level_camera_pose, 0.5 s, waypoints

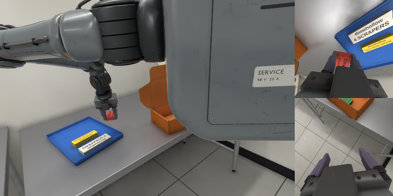R 463 328 717, -49 87 9, 17 0 98, 94. L -215 370 742, -2 96 27, -100 0 -6, 44. Base. Camera 490, -3 36 93, 100 9 0
R616582429451587509517500598094 L446592435498596527400500494044 B500500500

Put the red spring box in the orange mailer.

L492591439486596524412499452041
